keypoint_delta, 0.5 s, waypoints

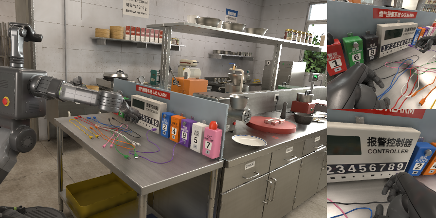R -174 441 1586, -9 87 49, 98 0 19, 13, tips 17 27 106, 17 66 108, 6 43 74, -10 40 66, -21 39 59. L -496 392 1820, 21 74 -63, -95 0 -32, 13, tips 15 -27 124, 15 -66 125, 6 -44 74, -10 -41 66, -21 -39 59. Base. Camera 526, 1 21 98, 100 -6 0

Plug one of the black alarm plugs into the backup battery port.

R501500497496500501505500502t499500500i500500500m500500500r500500500l500500500 L501499498495500498503500501t500500499i500499500m500500500r500500500l500500500 B511522504
